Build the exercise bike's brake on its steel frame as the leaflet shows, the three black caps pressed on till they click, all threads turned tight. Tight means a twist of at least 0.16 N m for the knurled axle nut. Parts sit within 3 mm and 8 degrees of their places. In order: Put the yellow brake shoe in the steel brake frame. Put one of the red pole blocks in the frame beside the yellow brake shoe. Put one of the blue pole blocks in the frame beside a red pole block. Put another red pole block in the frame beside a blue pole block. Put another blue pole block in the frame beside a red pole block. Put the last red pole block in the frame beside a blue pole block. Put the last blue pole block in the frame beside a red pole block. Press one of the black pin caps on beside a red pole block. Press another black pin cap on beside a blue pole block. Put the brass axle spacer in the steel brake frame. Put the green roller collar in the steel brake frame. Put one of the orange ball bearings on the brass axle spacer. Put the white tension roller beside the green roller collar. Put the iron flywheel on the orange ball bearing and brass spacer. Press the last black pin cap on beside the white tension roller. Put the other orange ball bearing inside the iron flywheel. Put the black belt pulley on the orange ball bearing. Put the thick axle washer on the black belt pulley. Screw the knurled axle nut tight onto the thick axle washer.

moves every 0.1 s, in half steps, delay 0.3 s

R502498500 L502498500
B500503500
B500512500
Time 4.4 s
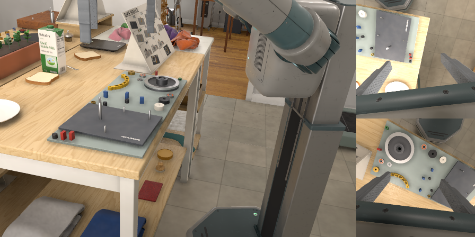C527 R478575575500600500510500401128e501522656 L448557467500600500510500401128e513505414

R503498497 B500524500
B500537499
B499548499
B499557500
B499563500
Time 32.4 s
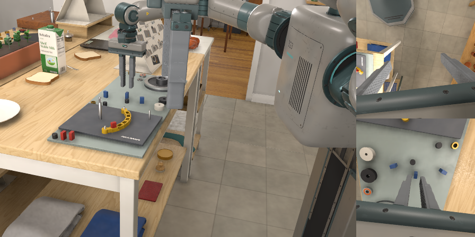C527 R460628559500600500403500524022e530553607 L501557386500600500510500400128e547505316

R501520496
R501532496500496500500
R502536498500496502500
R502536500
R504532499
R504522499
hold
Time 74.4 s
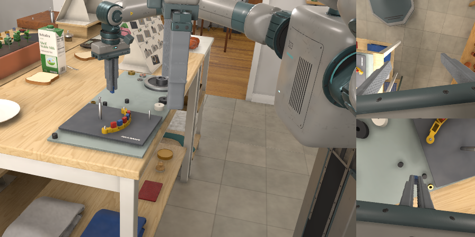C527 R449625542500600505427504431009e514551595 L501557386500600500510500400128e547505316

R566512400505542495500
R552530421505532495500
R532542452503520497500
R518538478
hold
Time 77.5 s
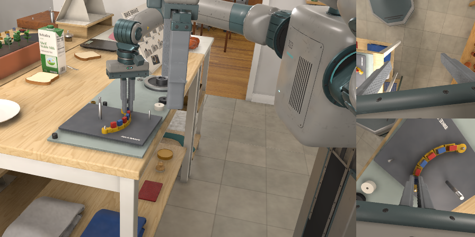C527 R466633516500600500408500462014e508554589 L501557386500600500510500400128e547505316

R501480504498504500500
R497458505498510500500
R477444526500526500500e508470507
R451444550500544500500
R428460575500558500500
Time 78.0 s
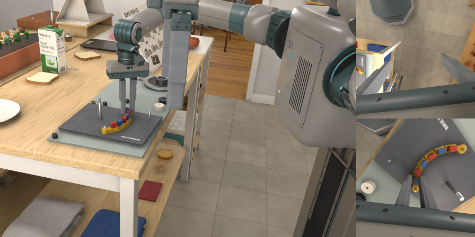C527 R466633516500600500408500461019e508554589 L501557386500600500510500400128e547505316

R413478591500566500500
R410500595500568500500
R412516593500566500500
R431530577502554502500
R452538553502540502500
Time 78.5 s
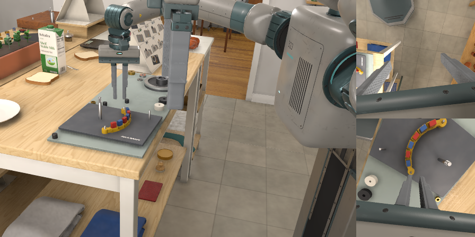C527 R458624523500600500401500484019e510550591 L501557386500600500510500400128e547505316

R473532528502524502500
R488520513
hold
hold
R502498500500500502500
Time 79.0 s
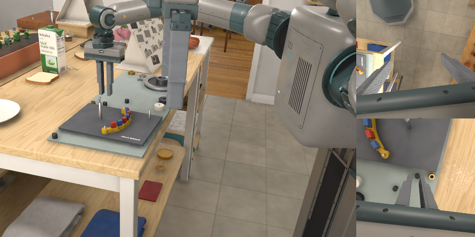C527 R443629539501600500403501524019e510553591 L501557386500600500510500400128e547505316

hold
R502498500500500502509
hold
R502498500500500500500
hold
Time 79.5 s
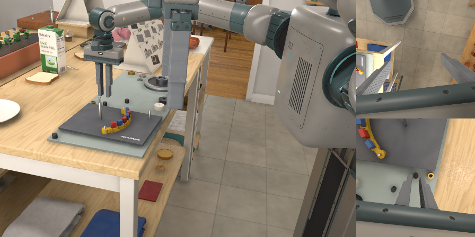C527 R442630540500600500403500526019e510553591 L501557386500600500510500400128e547505316

R502502500500502500500
R502512498500510500500
R502524498500516500500
R502532498500522500500
R502536500500520500500e494512493
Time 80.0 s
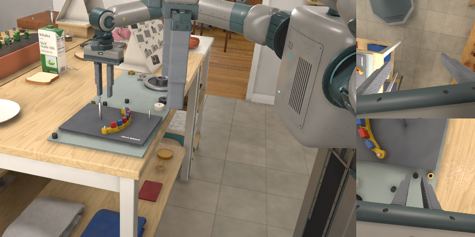C527 R442630540500600500403500526028e510553591 L501557386500600500510500400128e547505316

R502536500e495510495
R502532500
R502520500
hold
hold
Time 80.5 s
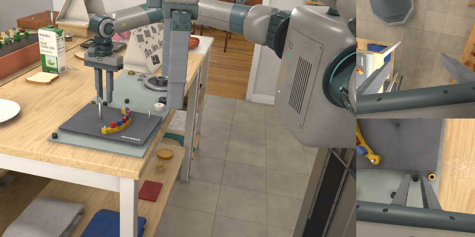C527 R442637540500600500407500537028e510556590 L501557386500600500510500400128e547505316

hold
R502498500500500502472
hold
hold
hold
hold
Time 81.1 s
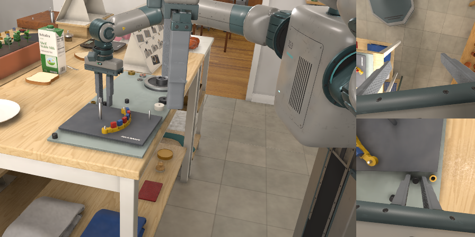C527 R442639540500600500407500538028e509556590 L501557386500600500510500400128e547505316

R503478497500502500500
R503450495500506500500
R506416482500510500500
R510392463500516500500
R516390433500518500500
R520400404500520498500
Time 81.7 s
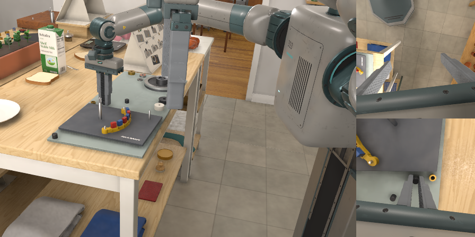C527 R442637540499600500408499538014e510556591 L501557386500600500510500400128e547505316

R525422380500520498500e453460443
R528442365500522498500e446464432
R530458358500522500500e445468426
R532466354500522500500e443474418
R532484356500522500500e442484412
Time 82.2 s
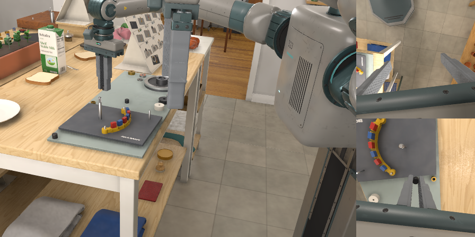C527 R445618527500600500413500549014e506548586 L501557386500600500510500400128e547505316

R530506358500522500500e443496410
R525544380498522500500e449516417
R519580408498520500500
R514592442498516500500
R510584469498512500500
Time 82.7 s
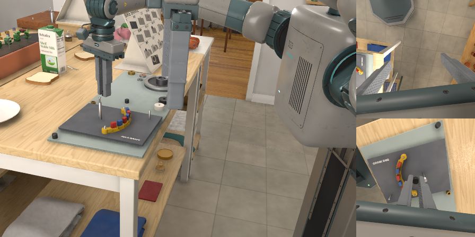C527 R450612498500600501422499562014e495542570 L501557386500600500510500400128e547505316

R505558487
hold
hold
hold
hold
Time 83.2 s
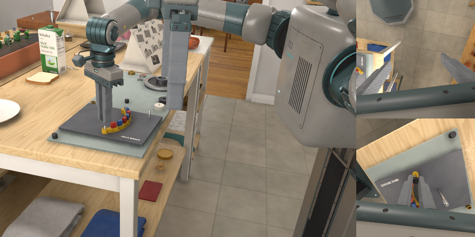C527 R453628486500600500429500570014e490549562 L501557386500600500510500400128e547505316

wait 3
R501498504
hold
hold
R502500502
hold
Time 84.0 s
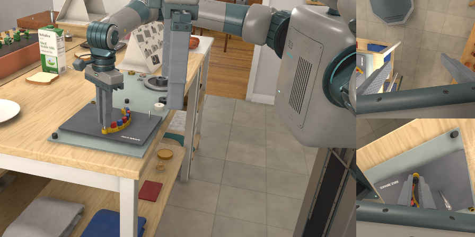C527 R453629485500600500429500570014e489550562 L501557386500600500510500400128e547505316

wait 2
R502500502
R502504502
R502506502
R504510501
R502512500
R502514500
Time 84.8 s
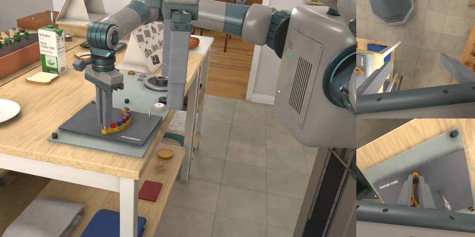C527 R452630486500600500429500570014e490551562 L501557386500600500510500400128e547505316

R502514500
R502514502
R502514502
R502514502
R502518502
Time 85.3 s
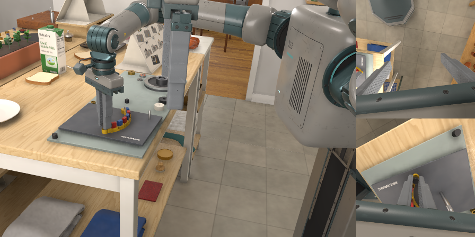C527 R453632486500600500429500570014e489552562 L501557386500600500510500400128e547505316

R502522502
R500500502500500500500
hold
hold
hold
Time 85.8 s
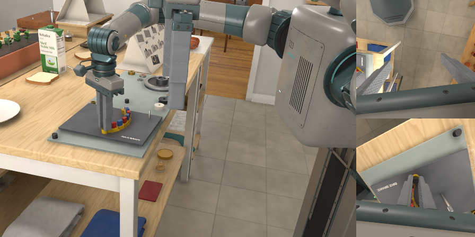C527 R453633486499600500429499570014e489553562 L501557386500600500510500400128e547505316

hold
hold
R502500502500500500514
hold
hold
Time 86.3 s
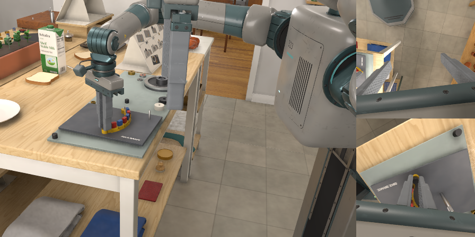C527 R453633486500600500429500570014e489553562 L501557386500600500510500400128e547505316

hold
hold
R502482500
R502458502500498500500
R502428510500494500500
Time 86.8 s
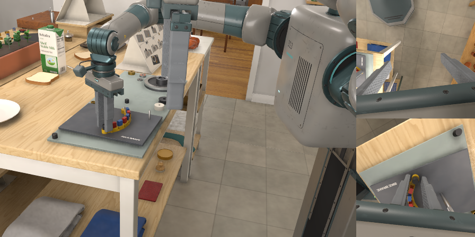C527 R453634486500600500429500570028e489553562 L501557386500600500510500400128e547505316

R506404525500486500500
R510402553500480500500
R514416585500476500500
R518444613500474498500
R520472629500474498500e564492595
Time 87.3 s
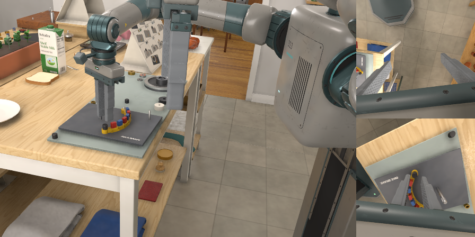C527 R453623488499600500426500567028e490549563 L501557386500600500510500400128e547505316

R519492635500474498500
R522504637500474500500
R522510637502474500500
R522512637502474500500
R522516637502474500500
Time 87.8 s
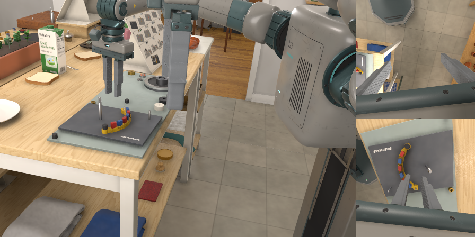C527 R455614507500600499416500555028e501544580 L501557386500600500510500400128e547505316

R521524635500474500500e579516571
R519540623500476500500
R517560605500476500500
R512568575502480500500
R508566545502484500500
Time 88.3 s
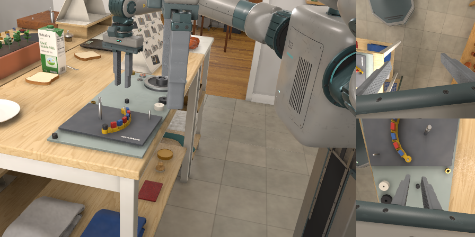C527 R460618537500600499407500537028e517548597 L501557386500600500510500400128e547505316

R505548521
hold
hold
hold
R504498499
